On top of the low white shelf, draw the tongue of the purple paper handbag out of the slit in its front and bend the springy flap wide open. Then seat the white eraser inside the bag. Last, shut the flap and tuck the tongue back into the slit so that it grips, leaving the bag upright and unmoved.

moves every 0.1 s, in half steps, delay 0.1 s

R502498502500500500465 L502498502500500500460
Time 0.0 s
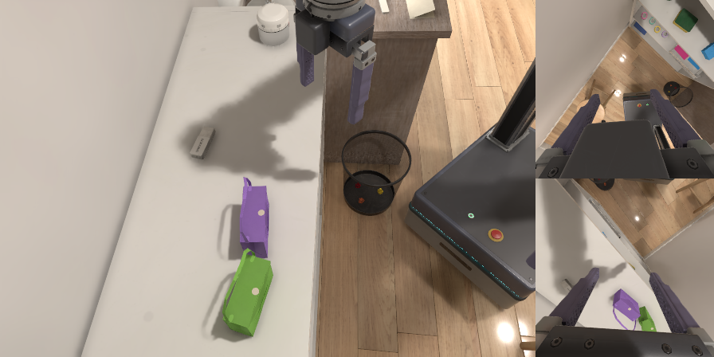C558 R512601349500600500563500422080e532538365 L566601283500600500437500578080e585538299

R500498500498508500500 L494498503500504502460
R494496497494524499500 L481498508501508506460
R488496495488540499500 L465496513501514512500
R484496495484554499500 L452496518503520516460
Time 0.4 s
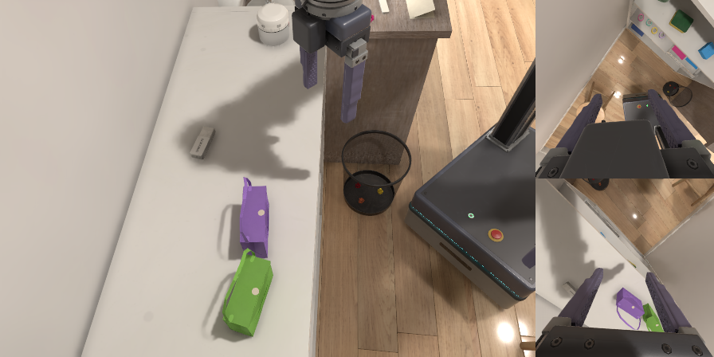C558 R511601348500600497554497416063e531538365 L563601284497600501440498580068e585538299

R482494494482562496500 L442494521502524518460
R482492494483566492500 L436492523500526520460
R481492492481566490500 L434490524500526522460
R481490492481564490500 L434488524500526522463
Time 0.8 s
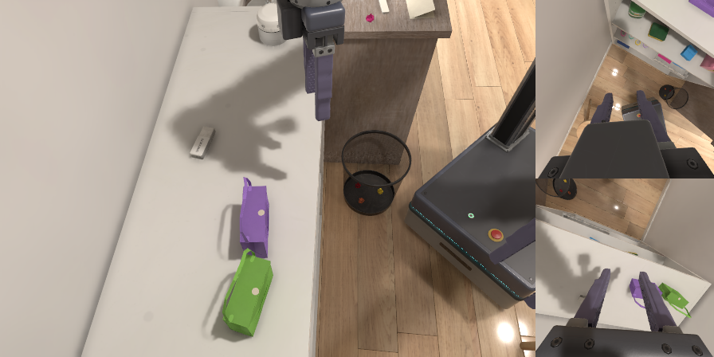C558 R507600346500599485512485402045e528538370 L550600288484599503456490589032e581538301

R483488492483562488500 L436488523498526522500
R483488492481564484500 L436486524496526522500
R483486492481562482500 L436484524496526522500
R483486492481562482500 L434482524496526524500
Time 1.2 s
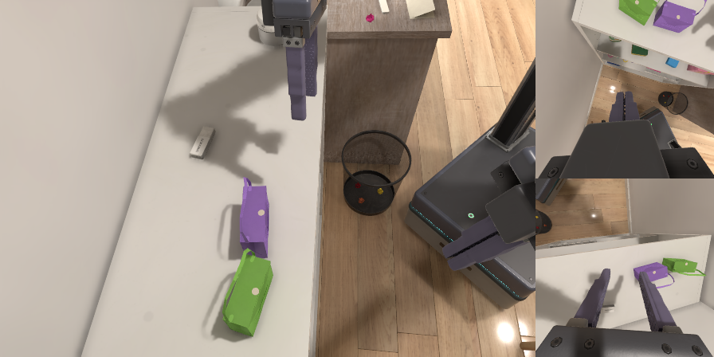C558 R503598345499596472466473410045e525538376 L537598293471595506475486596000e576538303

R483484492482562480500 L434480522494526524500
R483482492482560476500 L438480523494524524500
R483482492480560474500 L436478524492524523500
R481480492482560474500 L436476524492524523500
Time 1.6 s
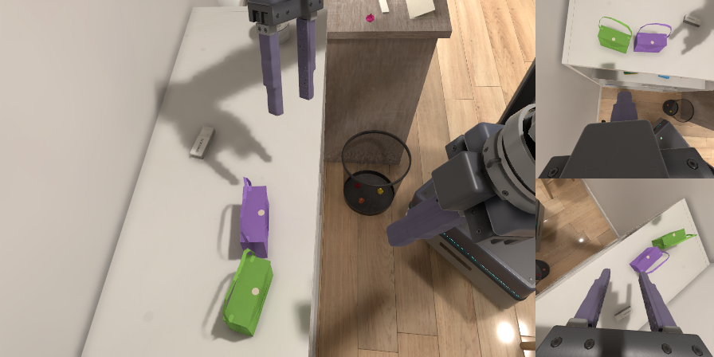C558 R499596343499592460427472438045e521538381 L523595297457590509495488599000e571538305

R483480492482558472500 L438476523492522521500
R483478492481558470500 L440474521492520521500
R483476492481554468500 L448476520492518519500
R484478495483548470500 L456478516492516517500
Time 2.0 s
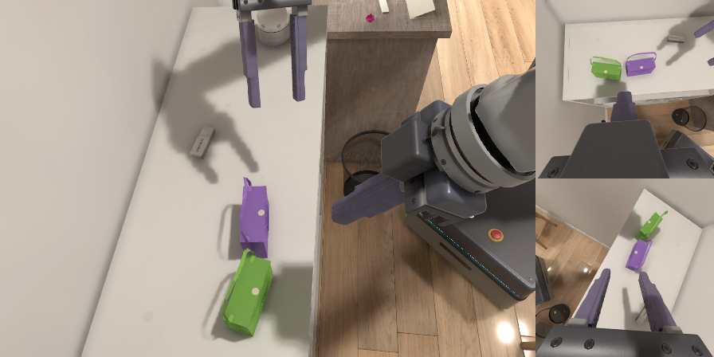C558 R495592341498586448404484477045e518538385 L509590302445583512512494599000e565538308

R488482495486538475500 L467482513493512513500
R494486495491526483500 L477486508495508510500
R498490498495516490500 L490490505497504506500
hold
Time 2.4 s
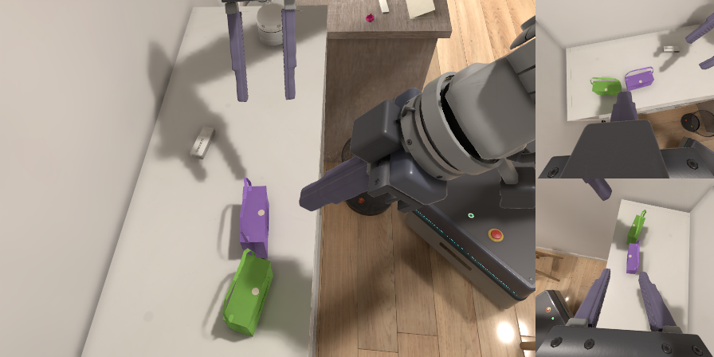C558 R492589340498581441400499502045e516538388 L502588304439579513521500598000e562538309

hold
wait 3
L504496500
L506496501
hold
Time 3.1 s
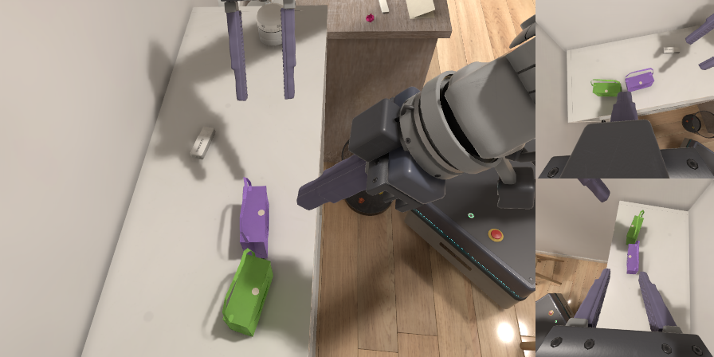C558 R492589340498581441400500504045e515538389 L502587304439578513521500598000e562538309

hold
hold
R502500500 L502500502
R502508500e500512500 L502508502e500512500
R502520500e500524500 L502520502e500524500
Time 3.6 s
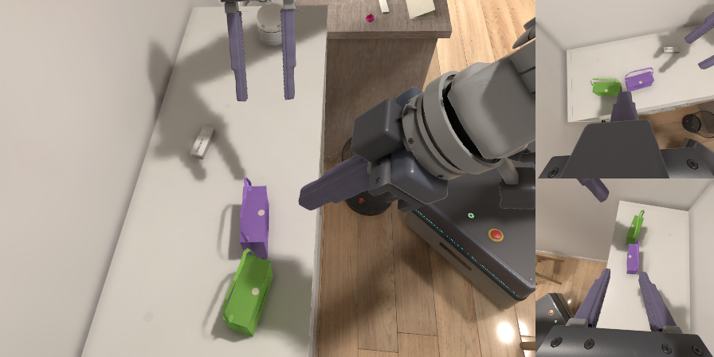C558 R492589340498581441400500504045e515538389 L503588304439578513521500598000e562538309

R502534502e500536500 L502534500e500536498
R502546502e500544498 L502546500e496544500
R502554502e501546494 L502554500e494546499
R502556500e499546492 L502556500e492546499
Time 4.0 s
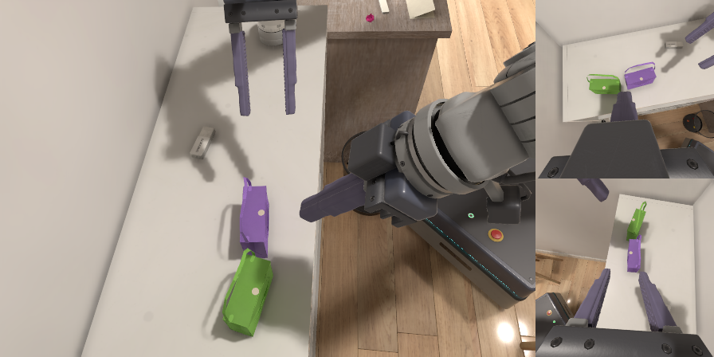C558 R492597340498581442400500504045e515545389 L503596304439579513521500598000e562545309

R502552500e500546496 L502552500e496546500
R502552500e500546498 L502552502e498546500
R502550500e500546500 L504548502e500546500
R502550502e500546500 L504550500e500546500
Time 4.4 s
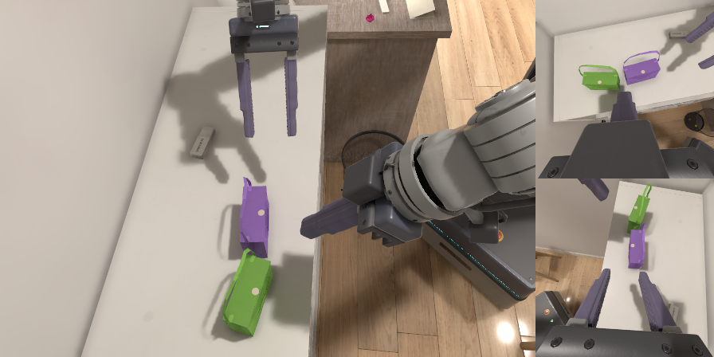C558 R492608340498582443400500504045e515555388 L502606304440579513521500598000e561555309

R504552502e500546500 L502552500e498546498
R504548502e502546500 L502548500e498546498
R502550500e500546498 L502550502e498546500
R502550500e500546498 L502550500e500546500
